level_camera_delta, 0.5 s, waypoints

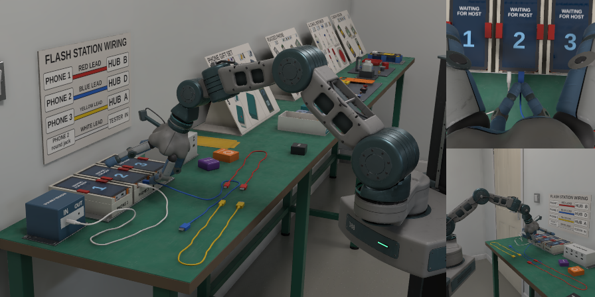R -165 582 1630, -41 90 15, 85 31 43, 117, tips 0 -126 136, 128 0 134, 0 10 153, -9 0 153. Base. Camera 645, 1 29 96, 100 -3 0

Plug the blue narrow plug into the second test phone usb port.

R501500500501501500507t500501500i500500500m500508500r492500500 B500500500
